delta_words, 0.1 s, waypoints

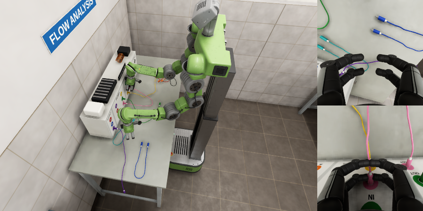R -246 1170 1133, -13 99 2, -18 0 -98, 0, tips 19 -6 131, 18 4 131, -18 11 130, -18 -11 130. L -200 1144 657, 0 100 1, 21 1 -98, 26, tips 18 21 130, 18 -21 131, -18 -21 131, -18 21 130. Base. Camera 1284, 0 78 63, 100 0 0

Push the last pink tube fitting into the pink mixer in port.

R right 4 up 2 tipright 1 open 1t500528473i500462457m500462462r500538461 L left 2 down 1 tipaway 0 close 1t500500499i500500500m500500500r500500500 B500500500
